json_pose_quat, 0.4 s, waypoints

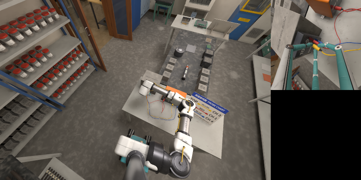R 606 55 182, 51 -12 -85, -83 19 -52, 18, tips 0 -20 200, 11 7 199, -13 5 199. Base. Camera 41 17 1195, 46 16 -87, 33 -94 0
{"arm": {"position": [0.606, 0.055, 0.182], "rotation": [0.169, -0.601, 0.751, -0.213], "gripper": 0.018, "thumb": [0.000, -0.020, 0.200], "index": [0.011, 0.007, 0.199], "middle": [-0.013, 0.005, 0.199]}, "base": [0.000, 0.000, 0.000]}

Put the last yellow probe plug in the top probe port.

{"arm": {"position": [0.621, 0.052, 0.182], "rotation": [0.159, -0.593, 0.761, -0.208], "gripper": 0.003, "thumb": [0.000, -0.019, 0.200], "index": [0.003, 0.005, 0.196], "middle": [-0.003, 0.005, 0.196]}}
